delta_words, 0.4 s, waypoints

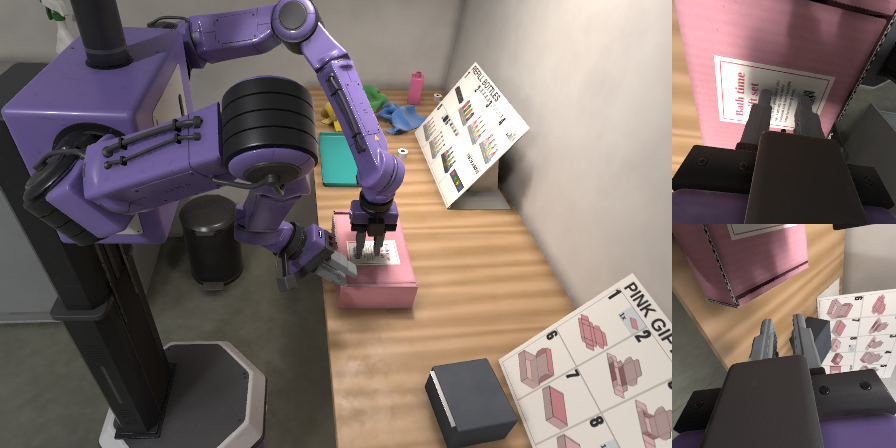R 64 643 582, 78 62 5, 62 -78 5, 20. L 122 695 708, 0 100 0, -100 0 -7, 28. Base. Camera 1632, 5 66 75, 100 -7 0

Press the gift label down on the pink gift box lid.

R left 1 up 9 near 28 tipleft 4 L left 1 down 8 tipaway 0 B500500500
